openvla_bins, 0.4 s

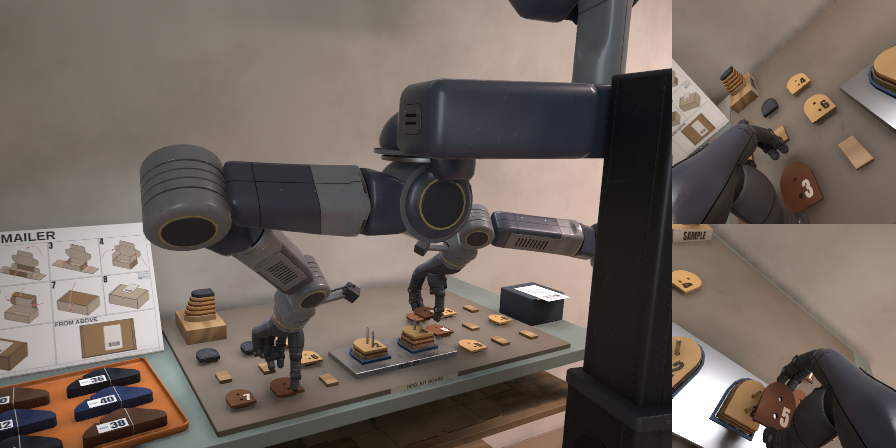R 198 186 1175, -2 98 20, -44 -19 88, 50, tips 15 13 124, 24 79 125, 6 78 125, -10 43 56, -22 42 51. L -93 271 989, -2 98 20, 46 19 -87, 74, tips 15 -2 125, 24 -91 125, 6 -91 125, -10 -40 66, -21 -39 60. Base. Camera 497, 1 -98 -18

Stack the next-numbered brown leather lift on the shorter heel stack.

113 131 122 125 129 133 96 129 128 128 128 128 128 128 128 128 128 128 128 128 128 127 128 143 130 128 128 128 167 128 123 128 128 134 128 128 134 128 128 128 128 128 128 128 128 128 128
